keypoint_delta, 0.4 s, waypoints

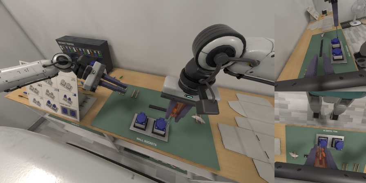R 135 325 168, 0 100 1, -93 0 36, 25. L -67 329 322, 83 55 0, -12 19 -97, 20. Base. Camera 545, 0 74 68, 100 0 0

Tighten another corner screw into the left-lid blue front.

R502507499461500498537500505 L500500501 B500500500
